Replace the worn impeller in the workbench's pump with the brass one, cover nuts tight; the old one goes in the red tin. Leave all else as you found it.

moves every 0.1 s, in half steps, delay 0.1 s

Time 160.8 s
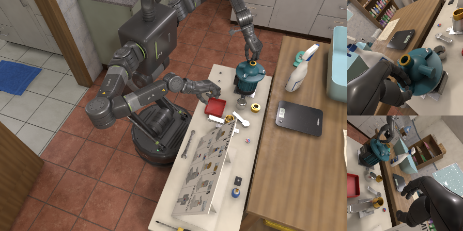C556 R532730426543588482583469546035t515522624i523572626m506572625r490540566l479539559e423696387 L595752513500600500442500582011t515467625i524440625m506441626r490460566l478461560e563692608

L500498500500500500500t500501500i500505500m500501500
Li500505500m500500499
Lt500498500i499504500m500502499
Lt500494499i499502499m500504499r500500499l501499499
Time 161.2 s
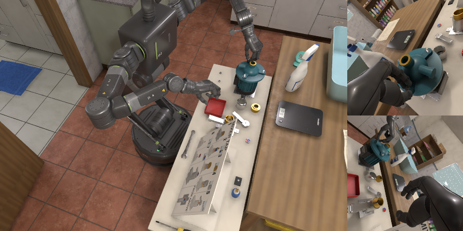C556 R532730426543588482583469546035t515522624i523572626m506572625r490540566l479539559e423696387 L595752512500600500442500582009t515468625i524446626m506442626r490460566l478461560e563692608

Lm500504499r500500497l501499498
L498500502500492502500t500493498i499503498m500505498l501500497
L498500502500462502500i499503499r500500497l500500497e508510489
L498500500500430500500e518518478
L500498500500404500500t501495499r500499498l500499498e529516456
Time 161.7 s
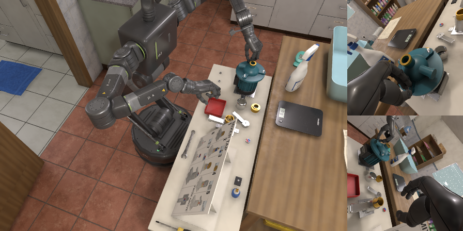C556 R532730426543588481583469546035t515522624i523572626m506572625r490540566l479539559e423696387 L595752513499600500436500577006t515465624i524446625m507444626r490460563l479461557e563692608

L500498500500388500500i499504498r500499498
L500498500500376500500t501493498m499506498
L500500498502374498500r500499498l500499499e545468384
L500498500502374498500i499504499l500499499
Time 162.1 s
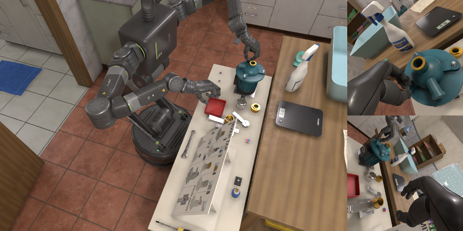C556 R532730426543588481583469546035t515522624i523572626m506572625r490540566l479539559e423697387 L595752513499600499402499520006t515465625i524446625m506444626r490459560l479460555e570693597

L500498500502372500500l500500499e528472375
L500500500500372500500e516470385
L500500502502374500500e503454389
L500498502502374500500e494448400
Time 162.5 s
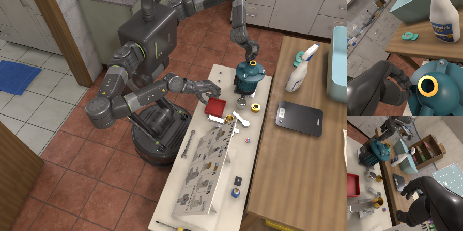C556 R532730426543588482583469546035t515522624i523572626m506572625r490540566l479539559e423696387 L596752512500600499419499442005t515465624i524446625m506445626r490458559l478459553e576688575

L500498502502372500500e491462414
L500498502500394500500e492476438
L500498502500434500500
Lt500496499i500502499m500502499
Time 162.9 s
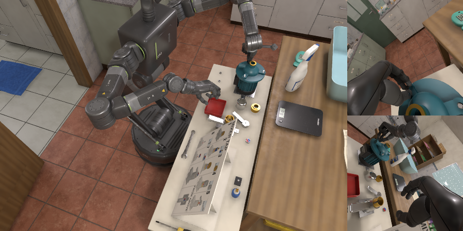C556 R532730426543588482583469546035t515522624i523572626m506572625r490540566l479539559e423696387 L596752513500600501484501401005t515465624i524446625m506445626r490458559l478459553e575680558

L500498502500500500500t500501500i500501500m500501500
L500496502498534500500i500499500m500499500
L500494500498580500500t500502500i500498500m500498500e493476531
L498494500498618500500t500502500i500497500m500498500
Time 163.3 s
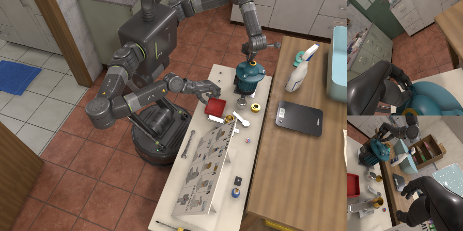C556 R532730426543588482583469546035t515522624i523572626m506572625r490540566l479539559e423696387 L596752513500600500490500401007t515467625i524445626m506444626r490458559l478459553e574680557

L498496502500634500500t500503500i500497500m500498500
L498500502500638500500t500505500i500492500m500493499r500500502l500500502
L498502502500636500500t500502500r500501505l501501504
L498502502500610498500t500493500i500505500m501506500r500501507l501502506
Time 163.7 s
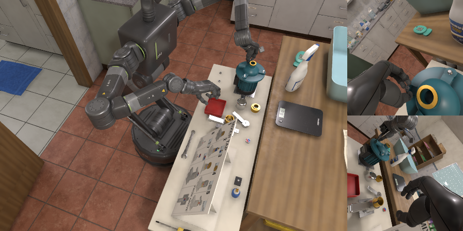C556 R532730426543588482583469546035t515522624i523572626m506572625r490540566l479539559e423696387 L596752512500600500421500439015t515470625i524441625m506440626r490458559l478459554e573676570

L498500502500562498500t500493500i500505500m501505500r500501505e494522562
Lt500493500i499506500m500506500l500500502
Lt500499499i499506499m500502499
L500498500i500506500
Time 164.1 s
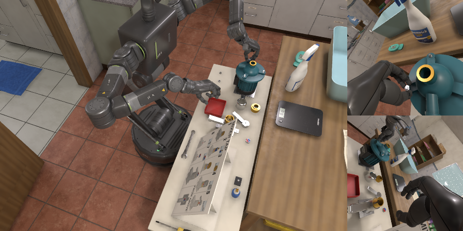C556 R532730427543588481583469546035t515522624i523572626m506572625r490540566l479539559e423696387 L595752513500600500401500484009t515466625i524443626m506442626r490460566l479461560e571680584

Lt500496499i500502500
Lt501491498i499501499m500504498r500500499l500500499
Lt501490498r500500497l501500497
L500498502500474500500i499502499
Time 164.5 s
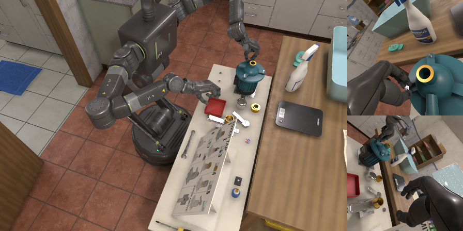C556 R532730426543588482583469546035t515522624i523572626m506572625r490540566l479539559e423696387 L596752512500600500401500484007t515466625i524446626m507442626r490460566l479461559e571680584

L500498502500426500500m499505498r500500497l501500497e513492433
L502498502500384500500r500500497
L502498500500366500500r500500497l500500498e513498395
L502500502500364500500
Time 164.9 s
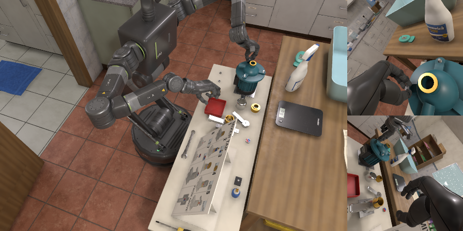C556 R532730426543588481583469546035t515522624i523572626m506572625r490540566l479539559e423696387 L595752512500600500415500448005t514465625i524446626m506443625r490460562l479461556e573679574

L499500504500364500500t504492498r500499498l500499498e503504419
L499500506500388500500e499500443
L497498504500428500500
L498498502500468500500t503492498m500505498r499499499l500499499
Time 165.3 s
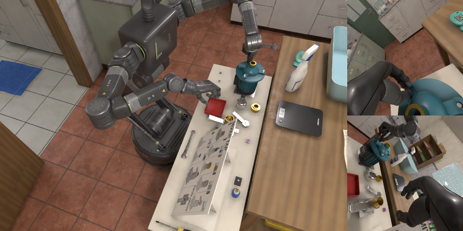C556 R533730426543588482583469546035t515522624i523572626m506572625r490540566l479539559e423696387 L596752513500600500483500401006t514465625i523446625m506442626r491459559l479460554e575680559

hold
hold
hold
hold
hold
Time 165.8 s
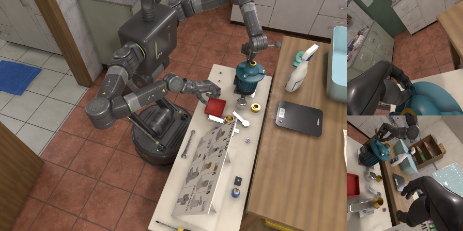C556 R532730426543588482583469546035t515522624i523572626m506572625r490540566l479539559e423696387 L596752512500600500497500400005t514464625i524446625m506442626r490458558l479459553e575680557

L497498504
Lt503494498
Li500501499l500500501
L499498504r500500501l500501501
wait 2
Lt503490497i499504499m500505498
Lt503488497r500499498l501499499
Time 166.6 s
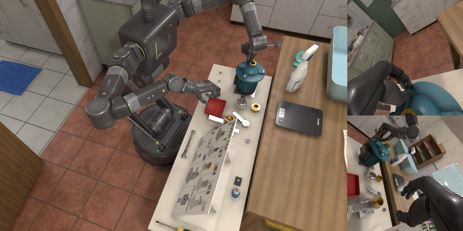C556 R532730426543588482583469546035t515522624i523572626m506572625r490540566l479539559e423696387 L596752513500600500497500400005t515465624i524446625m506443625r490458559l478460554e575680557

Lm500505498l501499498
Lt503487496i498504498m500506497r500499498
L499496504t503486495i498505498m499507497r500499498l500499499
Lt503484495i498506498m499508497
L499494504t503486495m500507497l500500499
Lt503485495
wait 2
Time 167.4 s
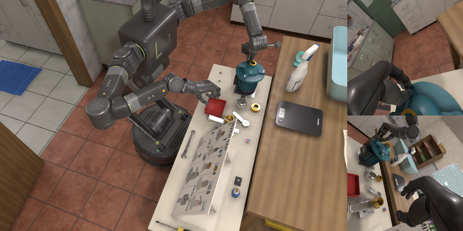C556 R532730426543588482583469546035t515522624i523572626m506572625r490540566l479539559e423696387 L596752513500600500497500400004t515464625i523446625m506444625r490457556l478458551e575680557

hold
Lt503487496i499505498m499506498
L500496502t502489497m499505498
hold
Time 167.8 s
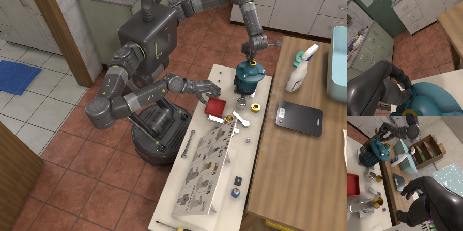C556 R532730426543588482583469546035t515522624i523572626m506572625r490540566l479539559e423696387 L596752513500600500497500400004t515464625i523446625m506444626r490457556l478458551e574680557

L500494502
L497494504
L497494504
hold
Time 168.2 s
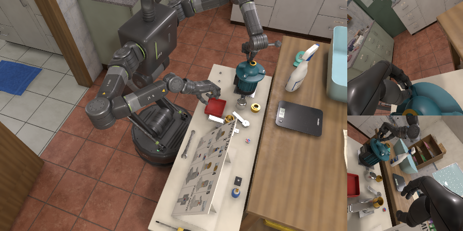C556 R532730426543588482583469546035t515522624i523572626m506572625r490540566l479539559e423696387 L596751513500600500497500400004t515464625i524446625m506444626r490457556l478458551e574680557

L500498502
hold
hold
L500482502500504500500
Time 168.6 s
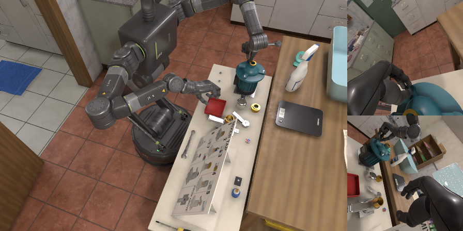C556 R532730426543588482583469546035t515522624i523572626m506572625r490540566l479539559e423696387 L596751513500600500497500400004t515464625i524446625m506444626r490457556l478458551e574679557

L497468504500512500500
L495456505500538500500
L491460509498566498500
L481470519499592496500e486466565
